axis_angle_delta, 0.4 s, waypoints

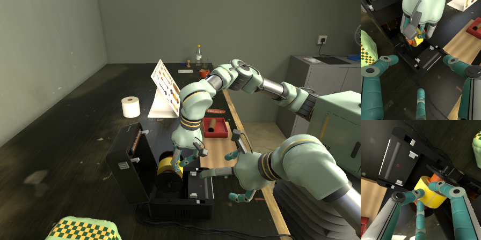R 642 -126 984, 16 -7 -98, 91 -37 17, 22, tips 0 0 143, 24 13 146, -26 14 146. L 574 16 1036, 29 -68 -67, -66 -65 37, 104, tips 0 60 146, 52 -30 147, -52 -30 146. Base. Camera 824 402 1456, -28 -83 -48, -94 33 -1

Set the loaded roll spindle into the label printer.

right position: 0.1 0.4 -3.5; rotation: -0.41 -0.91 0.01 0.2; gripper: 0.7; thumb: 0.0 -0.1 0.1; index: -2.5 -0.5 -1.2; middle: 2.5 -0.4 -1.1
left position: 0.0 0.0 0.0; rotation: 0.83 0.56 0.03 0.1; gripper: 10.4; thumb: 0.0 0.0 0.0; index: 0.1 -0.1 0.0; middle: 0.0 0.0 0.0
base: 0.0 0.0 0.0
